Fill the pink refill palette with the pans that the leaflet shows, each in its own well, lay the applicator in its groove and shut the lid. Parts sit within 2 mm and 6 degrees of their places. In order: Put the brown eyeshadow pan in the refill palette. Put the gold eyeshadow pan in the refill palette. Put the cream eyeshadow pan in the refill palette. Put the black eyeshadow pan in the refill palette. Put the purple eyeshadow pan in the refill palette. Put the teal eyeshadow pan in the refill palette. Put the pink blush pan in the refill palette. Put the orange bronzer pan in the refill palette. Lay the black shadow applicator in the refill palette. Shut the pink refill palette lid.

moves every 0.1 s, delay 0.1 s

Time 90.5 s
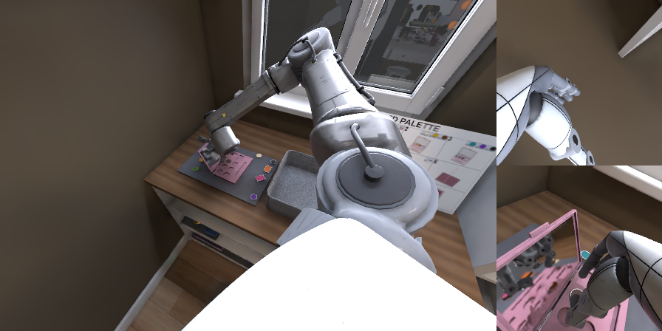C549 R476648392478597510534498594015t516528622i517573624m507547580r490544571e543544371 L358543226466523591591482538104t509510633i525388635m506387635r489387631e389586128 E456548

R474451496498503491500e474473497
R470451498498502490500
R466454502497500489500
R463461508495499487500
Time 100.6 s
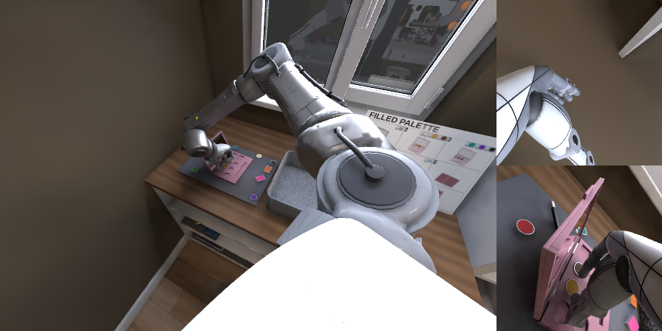C549 R477659385514599493549500587015t516529622i517573624m507547579r489544571e525552370 L358544226466523591591482538104t509510633i525388635m506387635r489387631e390586128 E456548

R531490509507505511500m500500501
R538495511508506513500
R542498512509507513500
R542499513510507513500
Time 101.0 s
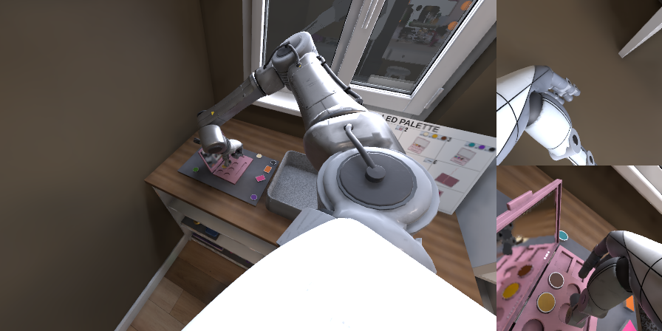C549 R490655389498600502555499583014t516529622i517573624m507547580r489544571e543547371 L358544226466523591591482538104t509510633i525388635m506387635r489387631e390587128 E456548

R542499513510507514500
R542499512510507514500
R541499511510507513500
R538499511510507512500
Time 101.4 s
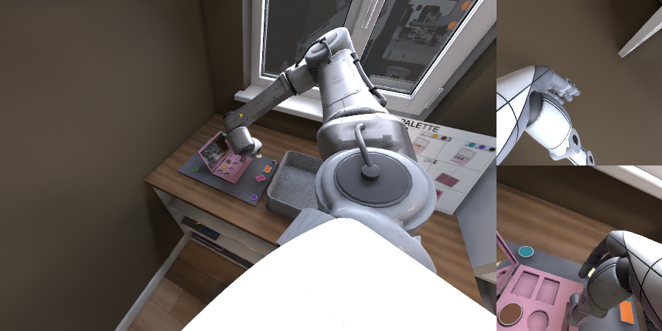C549 R506655396479596518564500577015t516529622i517573624m507547580r489544571e562545368 L358544226466523591591482538104t509510633i525388635m506387635r489387631e389587128 E456548

R532501510509506510500
R524503509508505508500
R515505506505503505500
R507505504503502503500
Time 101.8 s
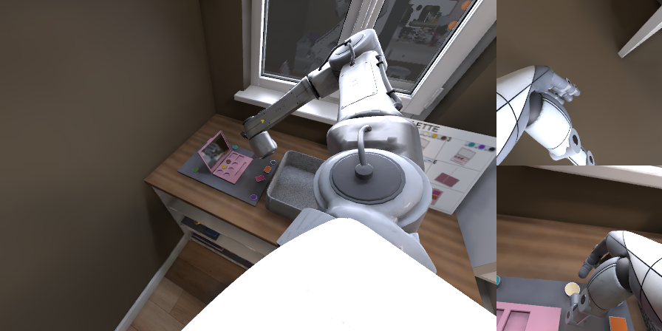C549 R518656401468589531570500572015t516529622i517573624m507547580r489544571e571547366 L358544226466523591591482538104t509510633i525388635m506387635r489387631e389586128 E456548

R502503502
hold
hold
R501499499
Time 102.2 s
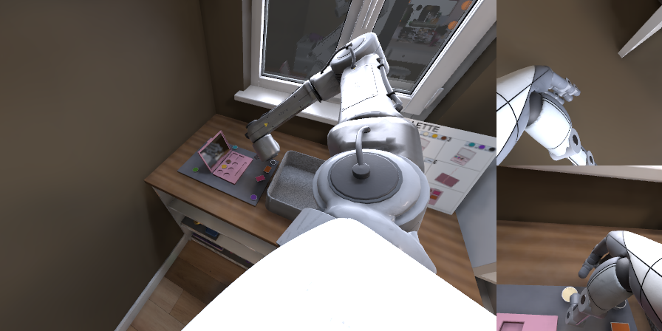C549 R519657402467588533570500571015t516529622i517573624m507547580r489544571e571547366 L358544226466523591591482538104t509510633i525388635m506387635r489387631e389586128 E456548

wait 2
R499502500e494501502
R498505501e492503503
R496510503e489508504
R495513504
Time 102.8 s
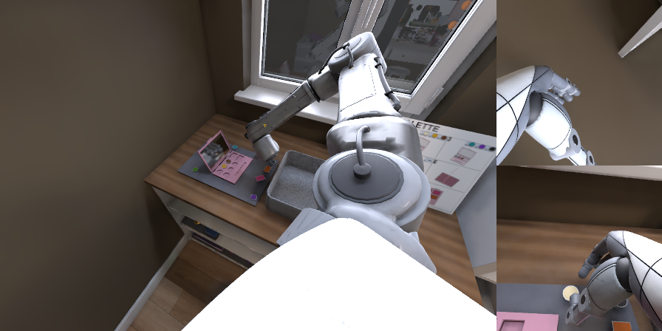C549 R518658402467588533570500571015t516529622i517573624m507547580r489544571e568548367 L358543226466523591591482538104t509510633i525388635m506387635r489387631e389586128 E456548

R495512503
R497507502
hold
hold
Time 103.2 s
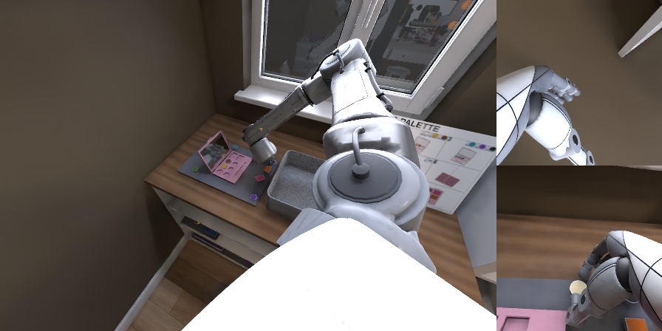C549 R516663403467588533570500571015t516529622i517573624m507547580r489544571e565551368 L358543226466523591591482538104t509510633i525388635m506387635r489387631e389586128 E456548

hold
hold
R500500500t500501500i500498500
Rt501504500i501495500
Ri501495500
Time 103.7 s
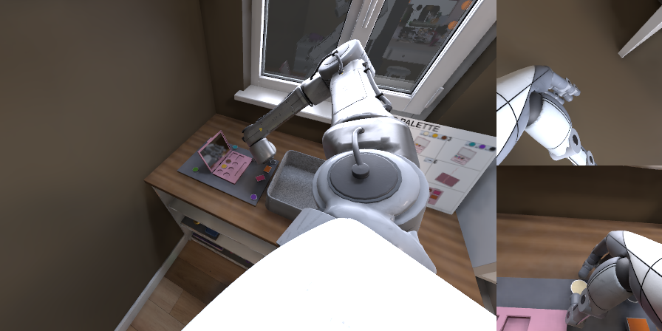C549 R516663404467588533570500571012t516530622i518571624m507547580r489544571e565551368 L358543226466523591591482538104t509510633i525388635m506387635r489387631e389586128 E456548

Rt501504500i501495500
Rt500501500i500499499
Rt500503499i500496498m500500498r500500499
Rt500504499m500500496r500500497
Ri500496499
Rt500505499m500500497r500500497
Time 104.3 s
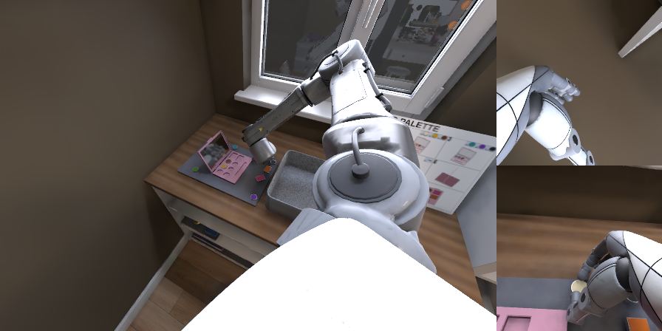C549 R516663404467588533570500571009t517532622i518568623m507547577r489544569e565551368 L358543226466523591591482538104t509510633i525388635m506387635r489387631e389586128 E456548

Rt500505499m500500497r500500497
Rt500505499m500500497r500500497
R501499499t500503499i500497499m500500497r500501497
R501497499t500503499
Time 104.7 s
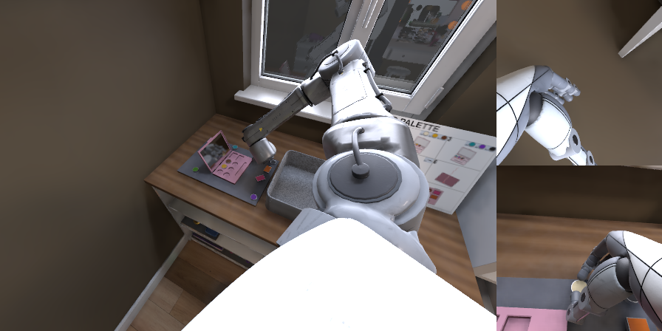C549 R516663404467588533570500571009t517533622i518568624m507547574r489544565e565551368 L358543226466523591591482538104t509510633i525388635m506387635r489387631e389586128 E456548

R499493499t500503499m500501499
R494488496500499500500t500504499
R489485493
R480485488500499500500
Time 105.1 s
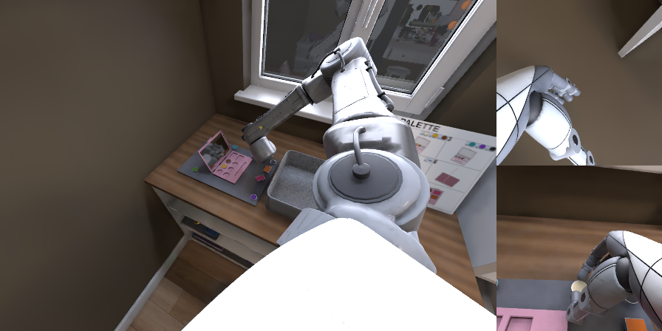C549 R514659402466588533570500572009t517533622i518568624m507548572r489545564e566549368 L358543226466523591591482538104t509510633i525388635m506387635r489387631e389586128 E456548

R472488482500498500500
R466492479500497500500t500504499i501496499
R462494476t500503499e469505507
R460496475500498500500t500503499e462506507
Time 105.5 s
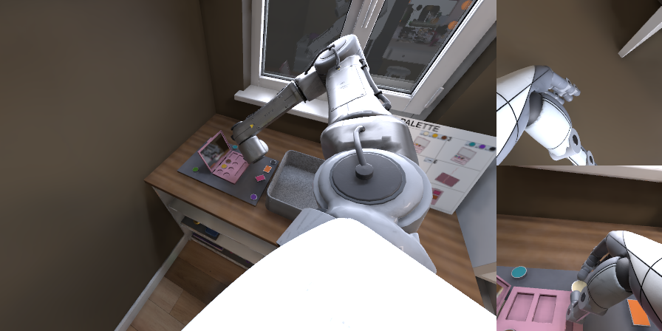C549 R502655395466588532568500574009t517533622i518568624m507548572r489545564e557550370 L358543226466523591591482538104t509510633i525388635m506387635r489387631e389586128 E456548

R460496475500497500500t500503499
R461497475500497500500
R462496476500497500500
R465498478500497501500
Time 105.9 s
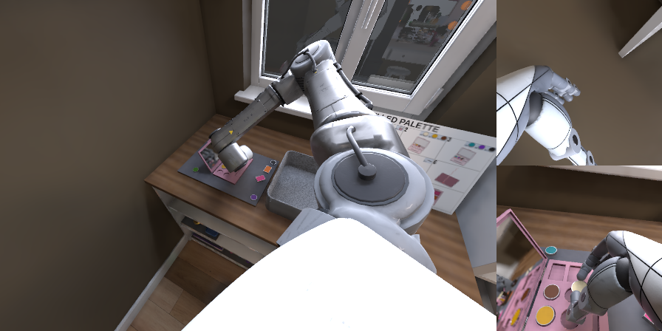C549 R485654384465588531565500576009t517533622i519568624m507548572r489545564e542554372 L358544226466523591591482538104t509510633i525388635m506387635r489387631e390586128 E456548

R469501482
R477507488500498500500
R486511493
R494511497
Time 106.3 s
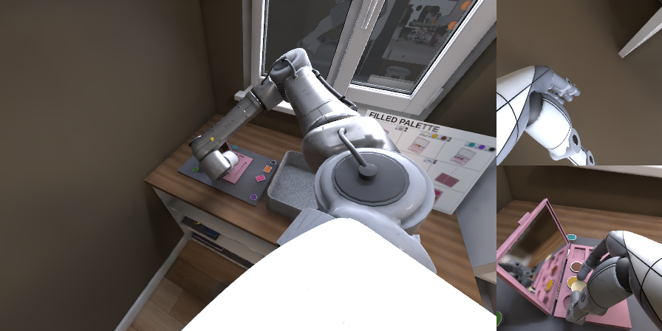C549 R473656378464588530563499578009t517533622i519568624m507548572r489545564e531558371 L358544226466523591591482538104t509510633i525388635m506387635r489387631e390586128 E456548

R499507500500500501500
R501504500
hold
hold
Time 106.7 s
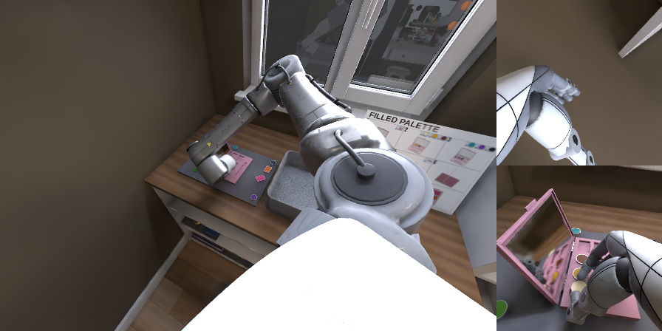C549 R471659377463588529563500578009t517533622i519568624m507548572r489545564e530560371 L358544226466523591591482538104t509510633i525388635m506387635r489387631e390586128 E456548

hold
R501499500
R500500500
hold
R500501500
R501503500
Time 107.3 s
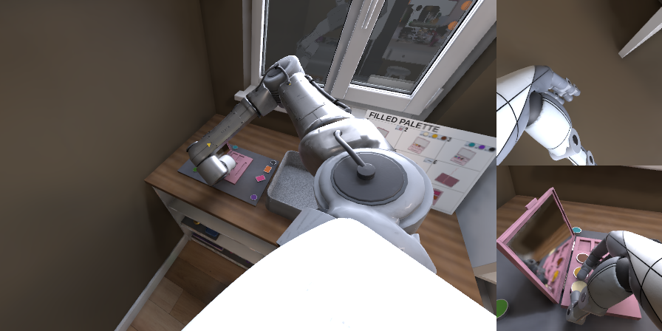C549 R471659378463588529563500578009t517533622i519568624m507548572r489545564e530561371 L358544226466523591591482538104t509510633i525388635m506387635r489387631e390586128 E456548

R501504500
R501504500
R501504500
hold
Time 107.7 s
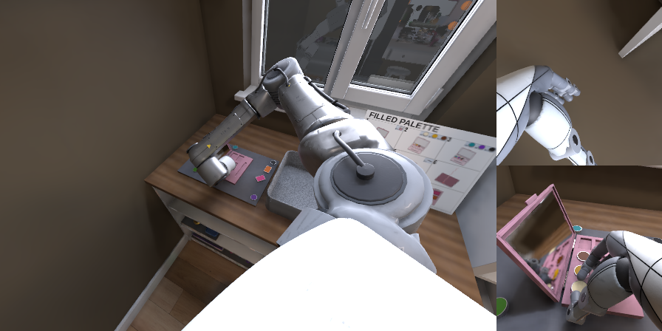C549 R471661378463588529563500578009t517533622i519568624m507548572r489545564e530562371 L358544226466523591591482538104t509510633i525388635m506387635r489387631e390586128 E456548

hold
hold
Rt500502499i500498499
R501498500t500499500i500499500
Ri500501500
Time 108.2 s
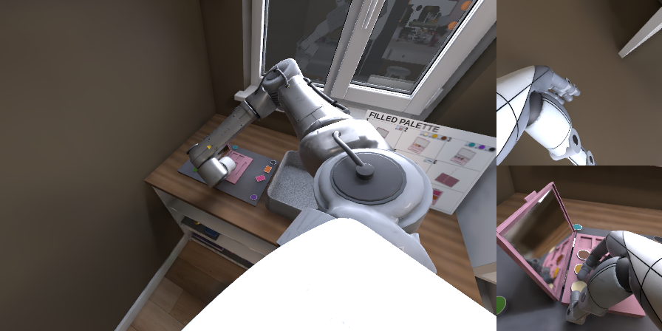C549 R471661378463588529563500578009t517533622i518568624m507548572r489545564e530562371 L358544226466523591591482538104t509510633i525388635m506387635r489387631e390586128 E456548

Rt500499500
Rt500498500i500504500m500500501r500500501
Rt499496500i499505500m500499504r500499504
Rt499497500m500499506r500499505
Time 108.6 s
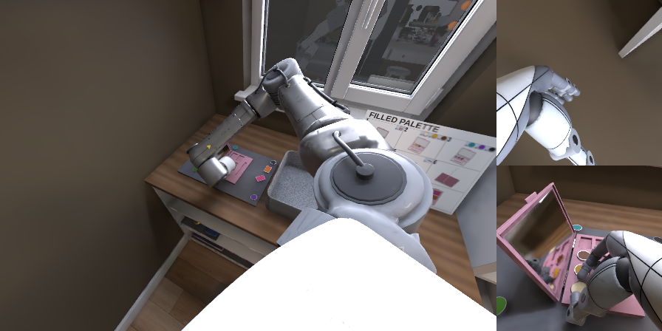C549 R471661378463588529563500578012t516531622i518570624m507548573r489545564e530562371 L358544226466523591591482538104t509510633i525388635m506387635r489387631e390586128 E456548

Rm500500505r500499505
R502498500m500500503
R503495500500501500500
R504492500500503500500m500500501r500500501
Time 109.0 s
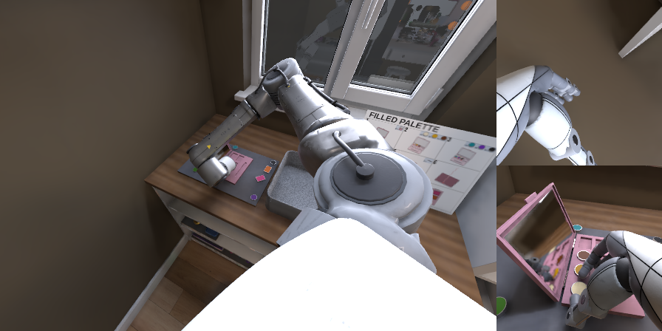C549 R471661378463588529563500578015t516528622i518573624m507547579r489543570e530561371 L358544226466523591591482538104t509510633i525388635m506387635r489387631e390586128 E456548

R507491500499507500500
R511491501499510500500m500500501
R514491503498514500500
R516492504498517500500
